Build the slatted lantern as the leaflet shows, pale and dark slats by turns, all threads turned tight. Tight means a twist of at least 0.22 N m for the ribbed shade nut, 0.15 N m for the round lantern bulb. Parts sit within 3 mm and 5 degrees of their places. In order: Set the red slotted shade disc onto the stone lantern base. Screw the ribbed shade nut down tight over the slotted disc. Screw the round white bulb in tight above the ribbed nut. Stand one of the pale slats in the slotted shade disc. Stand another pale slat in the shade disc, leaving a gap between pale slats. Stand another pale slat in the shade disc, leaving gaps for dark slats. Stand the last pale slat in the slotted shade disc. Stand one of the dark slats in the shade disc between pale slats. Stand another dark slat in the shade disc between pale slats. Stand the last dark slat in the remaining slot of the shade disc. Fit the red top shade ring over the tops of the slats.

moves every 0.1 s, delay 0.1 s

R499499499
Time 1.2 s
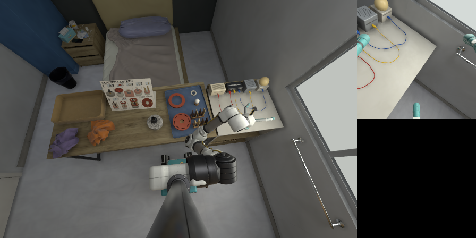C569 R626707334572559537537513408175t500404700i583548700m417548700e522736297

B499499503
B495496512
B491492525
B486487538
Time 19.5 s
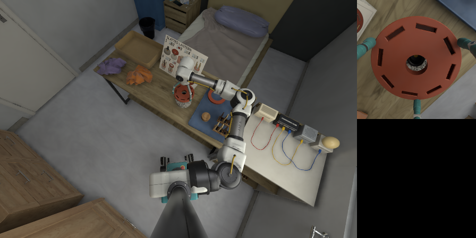C569 R507727395500600500457500410157t500415701i573544701m428543701e578654336

hold
R500501499
hold
hold
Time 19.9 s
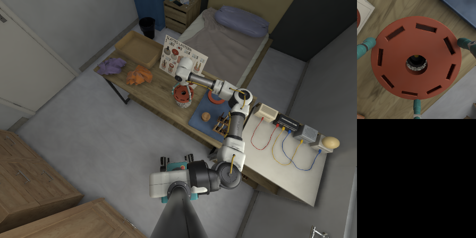C569 R507729395500600500457500410157t500415701i573544701m428543701e578655336

Ri457472503m542472503
R499495499
R499489500
R498487504
R497492510
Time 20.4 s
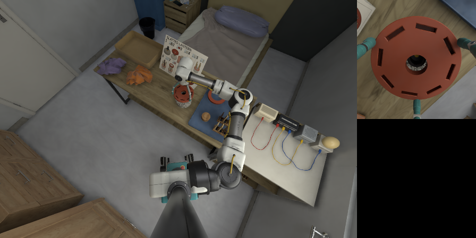C569 R506727396500600501457500410157t500415701i573543701m427543701e578655336

R497500512e487499505
R497507509e489501504
R498507504500500499500
R499504500
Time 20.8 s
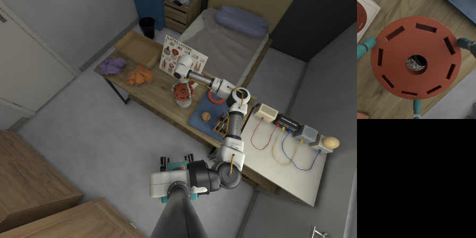C569 R506729399500600500457500410157t500415701i573543701m427543701e574655337

hold
hold
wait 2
R499493502501500501500
R500488506
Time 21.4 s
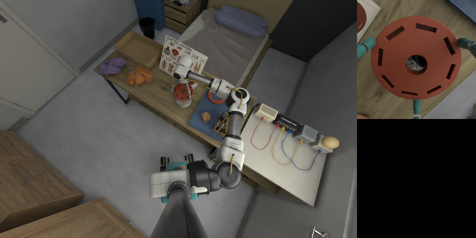C569 R506729399501600500457500410157t500415701i573543701m427543701e574655337

R501486518502500501500
R501489529502500501500
R500496537501500500500
R500502536499500500500
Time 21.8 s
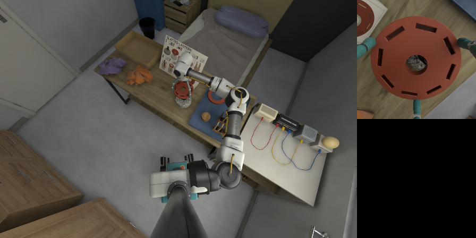C569 R506726406499600502457501410157t500415701i573543701m427543701e570654339

R500507526498500499500
R500509515
hold
hold
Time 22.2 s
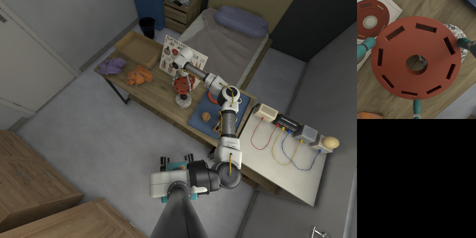C569 R507729415500600499457499410157t500415701i573543701m427543701e562656340

R499499499
hold
hold
R499490499502500500500
R500482503504500501500
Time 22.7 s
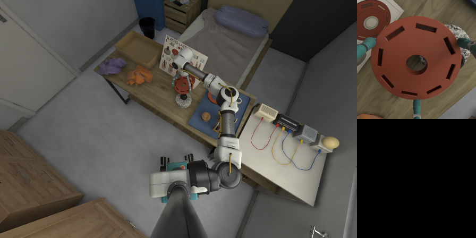C569 R507730415500600500457500410157t500415701i573543701m427543701e562656340

R503476516506500501500
R506478529506500501500
R506490534502500500500
R504503531499500499500
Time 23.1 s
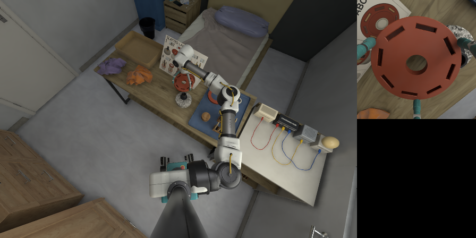C569 R507724420499600505457504410157t500415701i573543701m427543701e561654341

R503512524496500499500
R502515516496500498500
R501514508
R500510501499500499500
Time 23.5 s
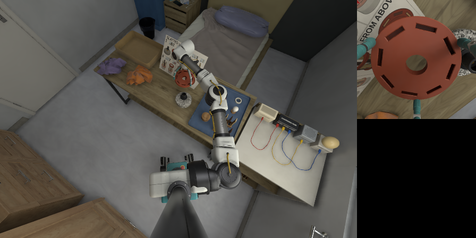C569 R509727430499600501457500410157t500415701i573543701m427543701e538655341

hold
hold
hold
hold
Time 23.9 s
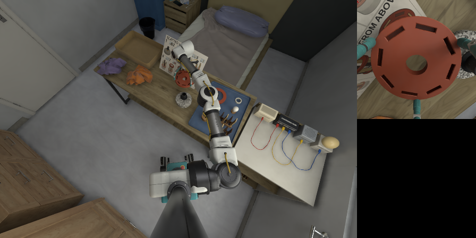C569 R510730431500600500457500410157t500415701i573543701m427543701e535656341

R500498496500500499500t500532504i458471503m542472503
hold
R499497493
R498497486
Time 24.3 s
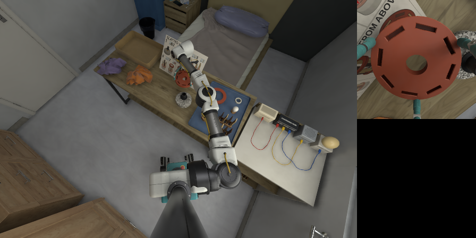C569 R510730431500600500457500410157t500415701i573543701m427543701e533656340

R499496477e558499504
R500496465e568498501
R498495455e567497496
R496495446e562499493
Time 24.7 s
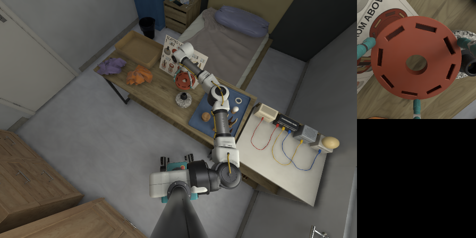C569 R510729424501600501457501410157t500415701i573543701m427543702e550655341

R495495442e555500490
R495495442e546500490
R494495443e540500489
R495496453e529500491
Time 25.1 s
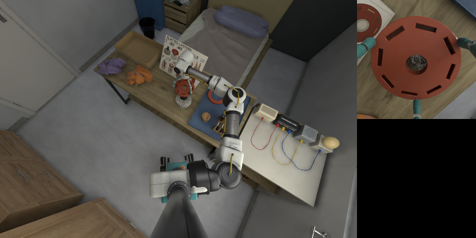C569 R508728406501600501457501410157t500415701i573543701m428543702e570654338

R496496465
R497497479
hold
hold
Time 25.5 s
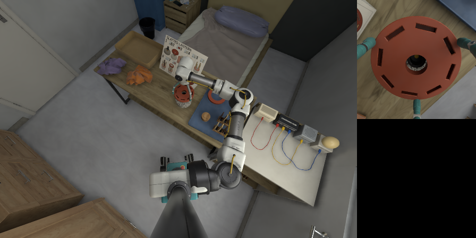C569 R507728395500600501457501410157t500415701i573543701m428543702e578654336

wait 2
R499499499
R499502500
R499504501
R499505501
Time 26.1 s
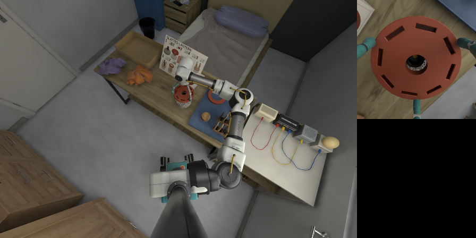C569 R507728395500600500457500410157t500415701i573543701m428543702e578655336

R499505500
R499505499
R499506498
R499506499i458472503m541472503
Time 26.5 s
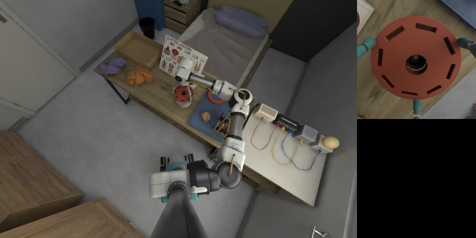C569 R507731395500600500457500410157t500415701i573543701m428543702e578656336

R499506498
R499506499
R499505498
R499506499
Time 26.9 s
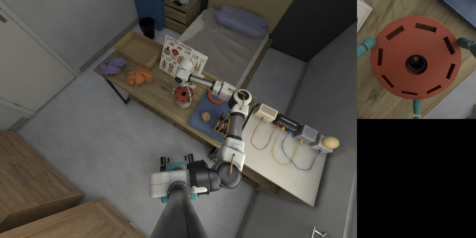C569 R507733395500600500457500410157t500414701i573543701m428543702e578657336

R498506499
R499506499
R499505498
R499505498
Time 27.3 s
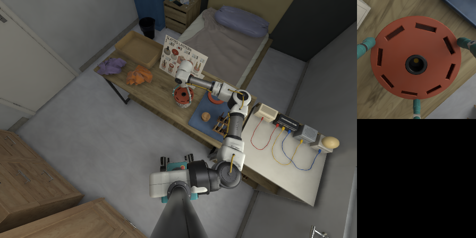C569 R507736395500600500457500410157t500414701i573543701m428542702e577659336

R499505498
R498506499
R498506499
R498506499
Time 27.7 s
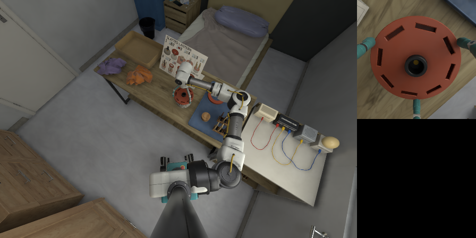C569 R507738395500600500457500410157t500414701i573543701m428542702e577660336

R499506498t500534504m540472503
R499506498
R499506498
R499505499
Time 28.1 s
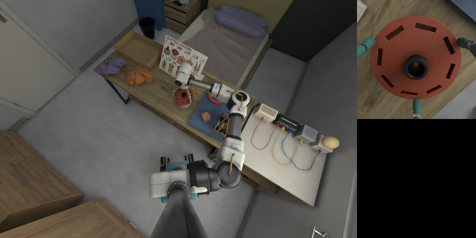C569 R507740395500600500457500410157t500414700i573542701m428542702e577661336

hold
hold
R499499499
hold
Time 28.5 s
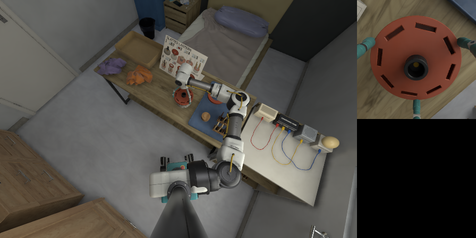C569 R507740396500600500458500409157t500414700i573542701m428542702e577661337

hold
hold
hold
hold
R499498499500500500500
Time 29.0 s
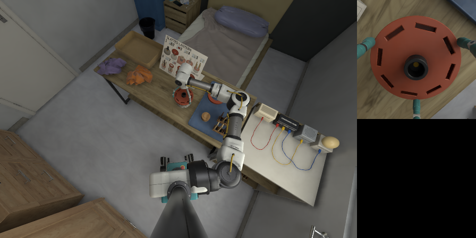C569 R507740395500600500457500410157t500414700i573542701m428542702e577661336

hold
hold
hold
hold
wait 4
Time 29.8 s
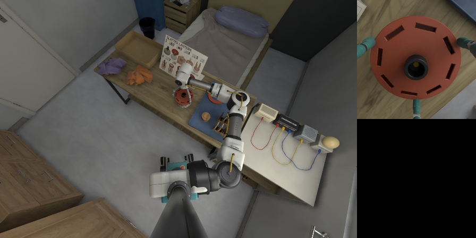C569 R507740395500600500457500409159t500413700i574543701m427543702e577661336

Rt500517504i479487504m520486504
Rt500499500i500500501m500500501
Ri501500500m499500500
Rt500499500i501501500m499501500
Rt500499500i501501500m499501500
Rt500498500i502501500m498501500
Rt500498500
Rt500497500i502501500m498501500
Rt500497500i502501499m497502499
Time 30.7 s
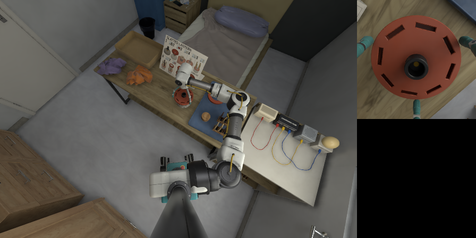C569 R507740395500600500457500409170t500407700i579546701m422545701e577661336

Ri503501499m496502499
Rt500499500i502501499m497502499
Ri502501499m498501499
hold
Rt500499499m499500499
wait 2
R499494498
R500487498t500504500i497499500m503498500
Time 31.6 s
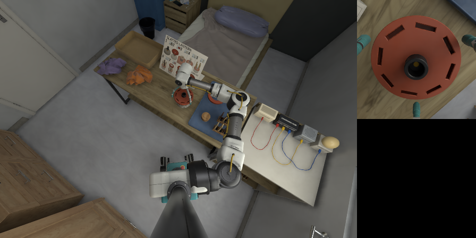C569 R507740395500600500457500409175t500405699i581547699m419547699e577661336

R506473498502500500500t500509500i493496500m507496500
R515463497504500500500t500513500i490494500m510494500
R533467496509499501500t500513500i490494500m510494500
R550478494515499502500t500513500i490494500m510494500
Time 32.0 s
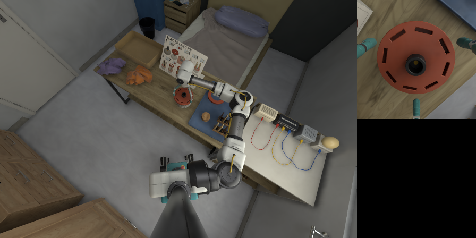C569 R512730395500600504458504410148t500420699i570540700m430540700e584657334

R562493493519498502500t500513500i490494500m510494500e572501460
R566501492522498501500t500513500i490494500m510494500
R564506492523497499500t500513500i490494500m510494500
R563508492522497497500t500513500i490494500m510494500
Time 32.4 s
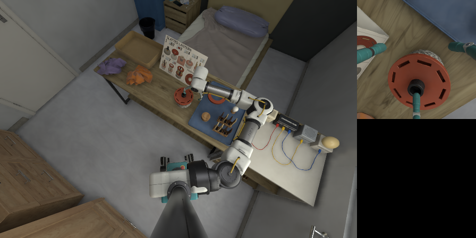C569 R532729395498596527459524412116t500438699i557533700m443533700e607658320

R563507493518498495500t500513500i490494500m510494500
R564507493513498494500t500512500i490494500m510494500
R565506495508498493500t500511500i490494500m511494500
R566507496503498492500t500505500i490494500m510494500
